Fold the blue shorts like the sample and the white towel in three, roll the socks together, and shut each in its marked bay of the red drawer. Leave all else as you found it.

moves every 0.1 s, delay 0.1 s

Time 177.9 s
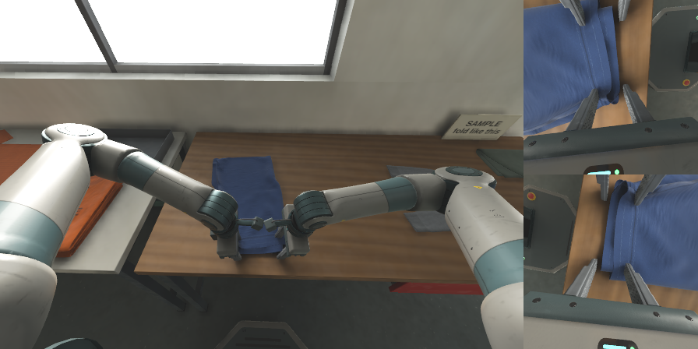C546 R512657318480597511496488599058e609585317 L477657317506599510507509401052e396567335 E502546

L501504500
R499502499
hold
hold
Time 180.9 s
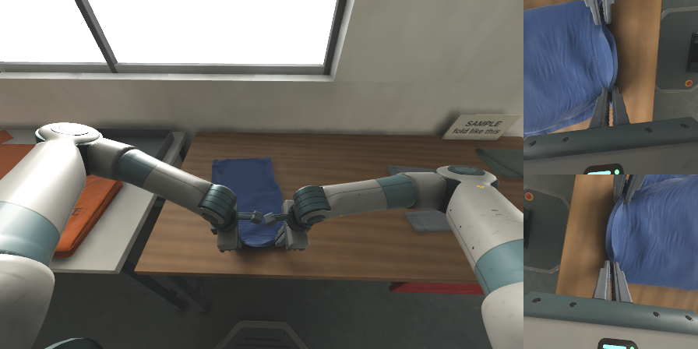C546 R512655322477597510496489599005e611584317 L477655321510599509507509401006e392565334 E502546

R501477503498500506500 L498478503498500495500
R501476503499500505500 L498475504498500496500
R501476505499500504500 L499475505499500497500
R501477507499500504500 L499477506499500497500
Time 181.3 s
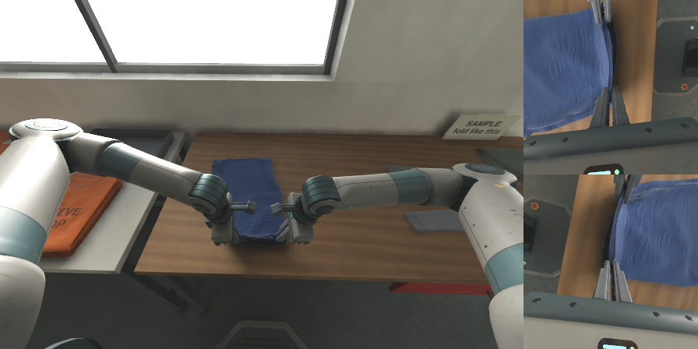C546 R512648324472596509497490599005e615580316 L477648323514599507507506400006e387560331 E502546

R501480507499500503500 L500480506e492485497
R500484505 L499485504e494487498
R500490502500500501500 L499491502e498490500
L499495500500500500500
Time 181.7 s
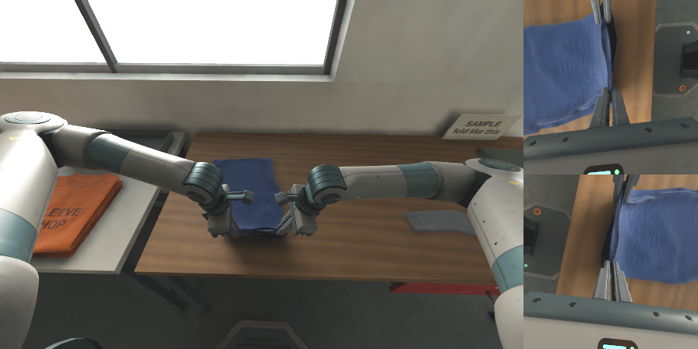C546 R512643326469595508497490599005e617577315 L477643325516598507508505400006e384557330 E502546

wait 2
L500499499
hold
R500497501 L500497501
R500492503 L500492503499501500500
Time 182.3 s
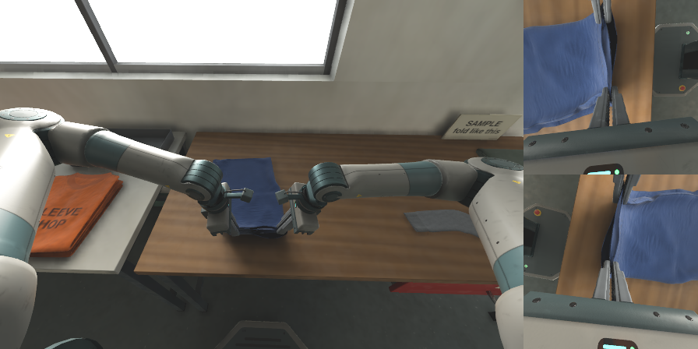C546 R512642326469595508497490600005e618576315 L477642325516598507508505400006e384555331 E502546

R500484508499500501500 L500484508
R500477512498500501500e501481504 L500477512499502500500
R500472517498500501500 L500472517499502500500
R499470520498501501500 L500470519499503500500
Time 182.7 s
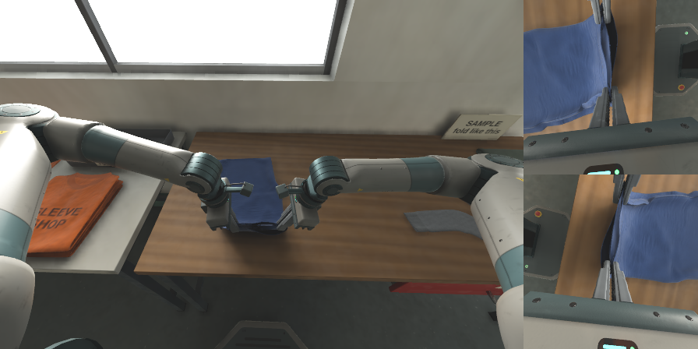C546 R512637329468594507497492600005e618571316 L477637328517598505506504400006e384550330 E502546

R499470522498501502500 L499471522498502499500
R499472523 L499472523498502499500
R499473525498500501500 L499474525
R499475526 L499475526499501500500e501483499
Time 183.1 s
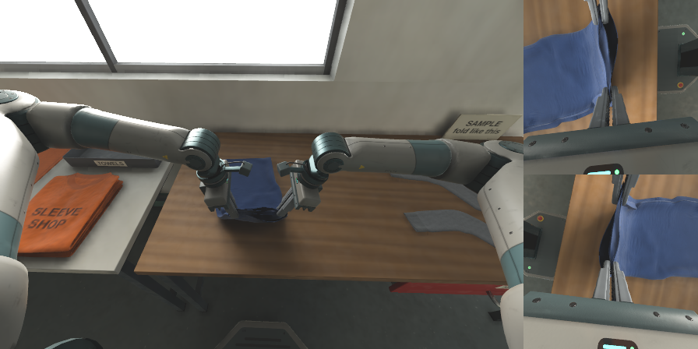C546 R512627337466594505498494600005e618565317 L477627336518598502503502400006e382545329 E502546

R499477528498500500500 L499477527499501500500
R499479529 L499478529498501500500
R499480530499500500500 L499480530
R499482530499499500500 L499481531
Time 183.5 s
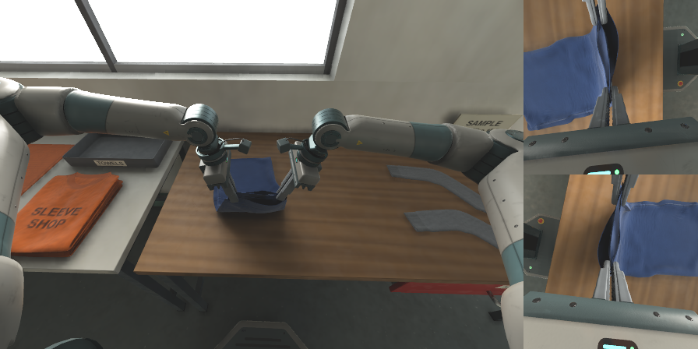C546 R512619347466594503498496600005e615561320 L477619346518598500502500400006e383540329 E502546

R499484528e490490507 L499484528499500500500
R499487524e491492506 L499487524
R499491516500500500500e492495505 L499492516
Re495499503
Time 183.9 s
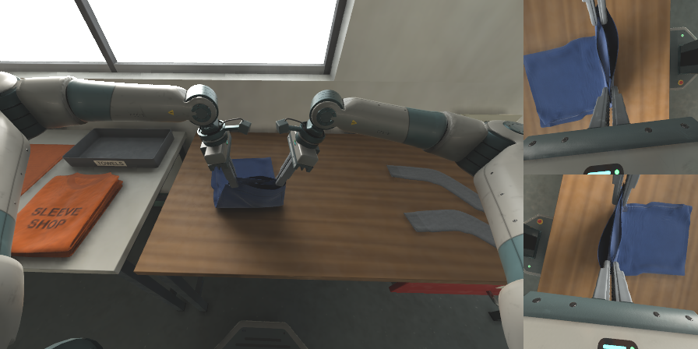C546 R511616356466594502497497600005e612559321 L477616355518598499502498400006e384539329 E502546

R500498502 L500498502
hold
L500498499
hold
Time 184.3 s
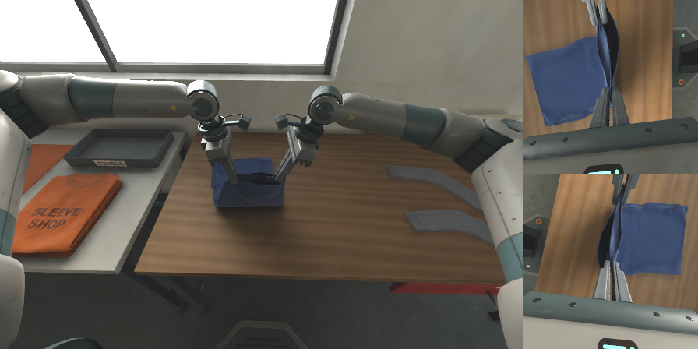C546 R511615357466594502498497600005e612558322 L477615355518598499502499400006e384538329 E502546

hold
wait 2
B506500500
B515500500
R500500501499500500500 B527500500
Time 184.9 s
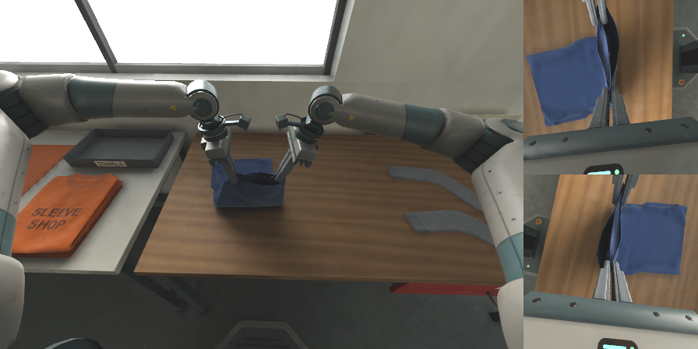C546 R511615357466594502498497600005e612558323 L477615356518598500502499400006e384538331 E502546

B536500500
B544500500
B548500500
B549500500
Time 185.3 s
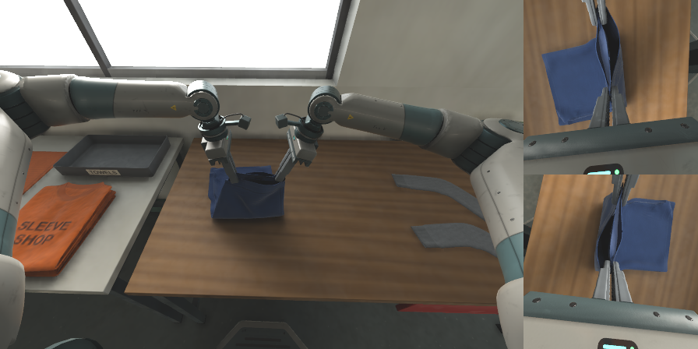C546 R511615357466594501498498600005e612558319 L477615356518598499502499400006e384538327 E502546

B547500500
B543500500
B536500500
B527500500
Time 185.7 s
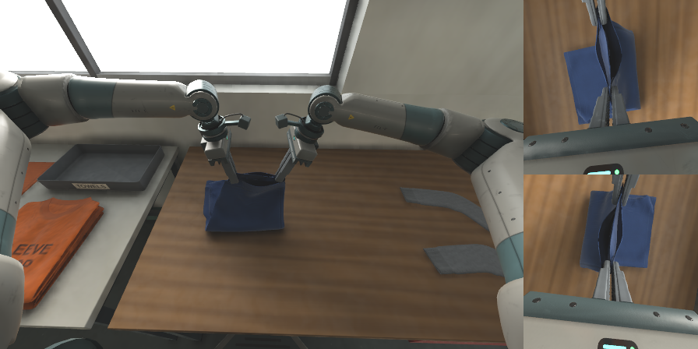C546 R511615356466594501498498600005e612558321 L476615355518598499502499400006e384538329 E502546

B517500500
hold
hold
hold
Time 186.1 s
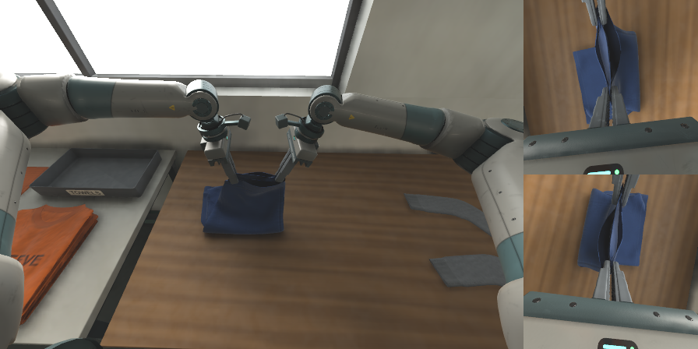C546 R511615356466594501498498600005e612558321 L476615355518598499502499400006e384538329 E502546

hold
hold
hold
hold
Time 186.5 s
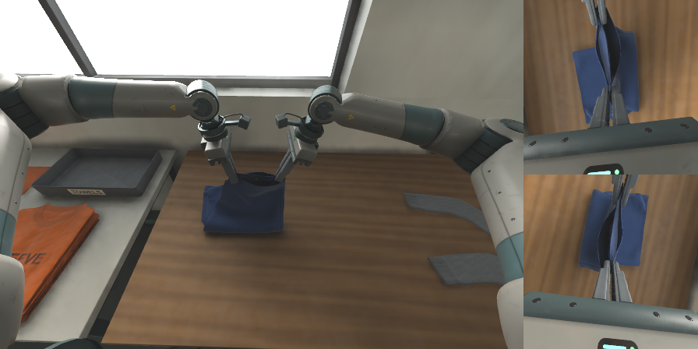C546 R511615357466594501498498600005e612558322 L476615356518598499502499400006e384538329 E502546

hold
hold
L500499499
hold
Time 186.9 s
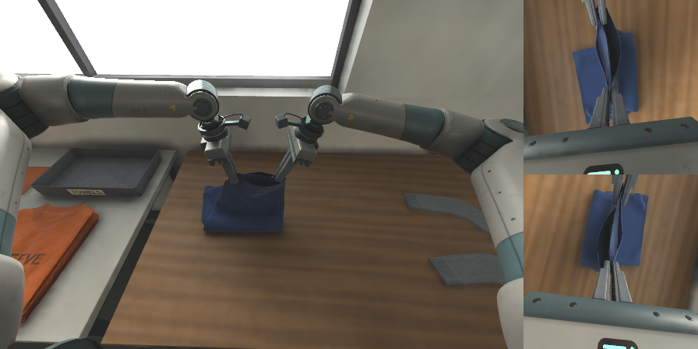C546 R511615357466594501498498600005e612558322 L476615356518598499502499400006e384538330 E502546

hold
hold
hold
hold
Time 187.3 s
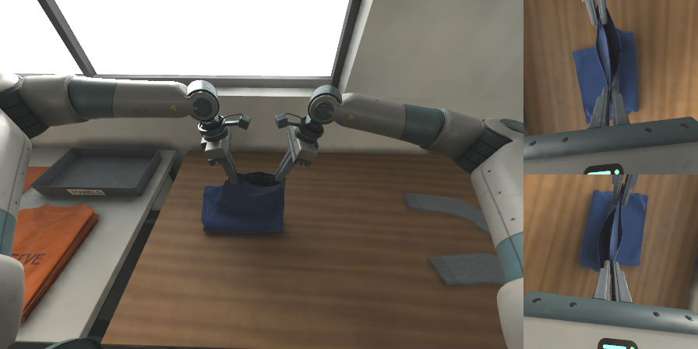C546 R511615357466594501498498600005e612558322 L476615356518598499502499400006e384538329 E502546

R500499499
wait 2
R499503503 L499503503
R499508507499500500500 L498507507499500500500
R497514514498499500500 L497514514498500500500
R496519519 L496518519497501500500
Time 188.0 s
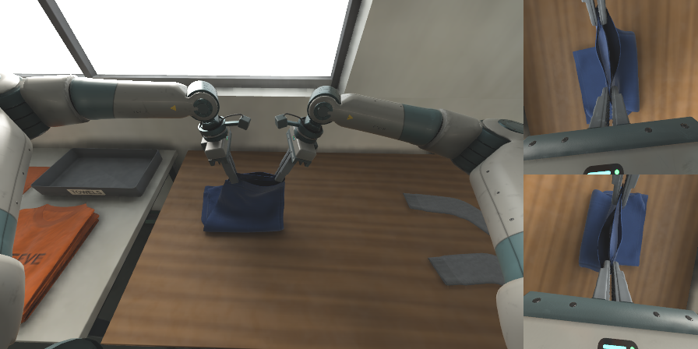C546 R511617359466594500497499600005e610560323 L476617358518598498502498400006e385540330 E502546

R496521522498499500500 L496522522497501500500
R496522523498499500500 L495523523497501501500
R496522523497499500500 L496523524498500501500
R496523523 L496523524498500501500
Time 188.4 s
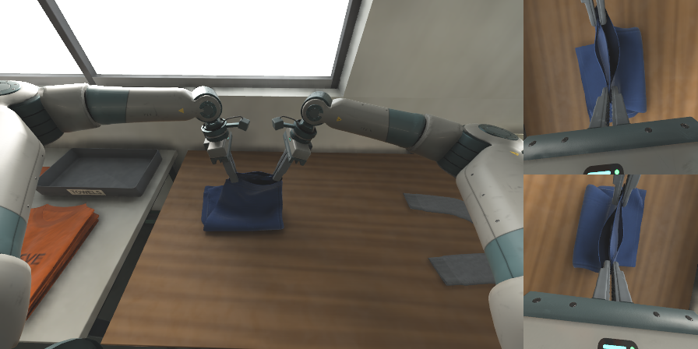C546 R510624366466594497496502600005e605564325 L475624364517598494502494400006e388545332 E502546

R497523524498500500500 L496522524497500500500
R497523524498499500500 L496523524497501500500
R497522524497499500500 L497522523497501500500
R497522524497499500500 L497523523497501500500
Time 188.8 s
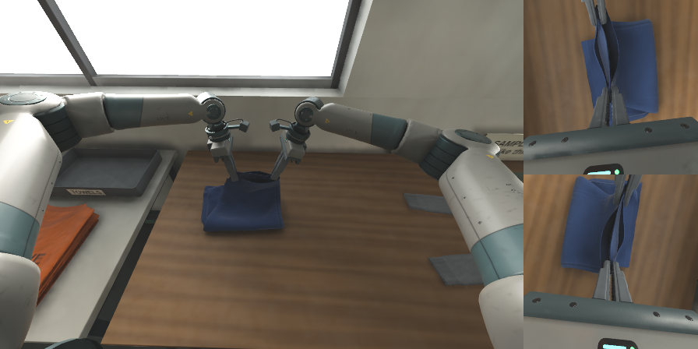C546 R509632374466594493495505600005e599568327 L474632373517598491501490400006e392551334 E502546

R498522523497499500500 L497522524497500500500
R498522523497499500500 L498522523497500500500
R499518520 L499518520
R499514515498499500500 L499514515499501501500
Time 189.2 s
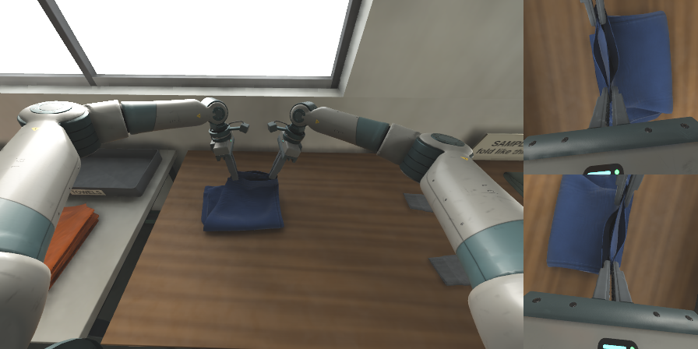C546 R508640382466593489494509599005e591572330 L473640381517598486501486401006e398557336 E502546

R500508508 L499508509
hold
L500500500500500500500
hold
